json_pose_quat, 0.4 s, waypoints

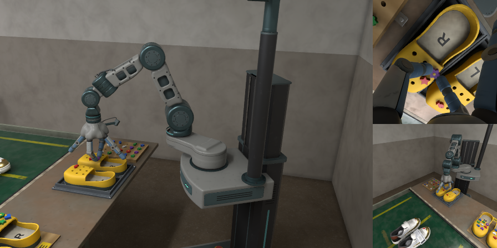R 499 -176 71, 0 0 -100, 47 88 0, 16, tips 0 -18 157, 120 0 142, 0 16 157, -121 0 141. Base. Camera 451 1114 722, -24 -90 -37, -97 25 2
{"arm": {"position": [0.499, -0.176, 0.071], "rotation": [0.001, 0.242, 0.970, 0.000], "gripper": 0.016, "thumb": [0.000, -0.018, 0.157], "index": [0.120, 0.000, 0.142], "middle": [0.000, 0.016, 0.157], "ring": [-0.121, 0.000, 0.141]}, "base": [0.000, 0.000, 0.000]}

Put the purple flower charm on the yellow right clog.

{"arm": {"position": [0.499, -0.176, 0.069], "gripper": 0.017, "thumb": [0.000, -0.019, 0.157], "index": [0.119, 0.000, 0.141], "middle": [0.000, 0.018, 0.157]}}
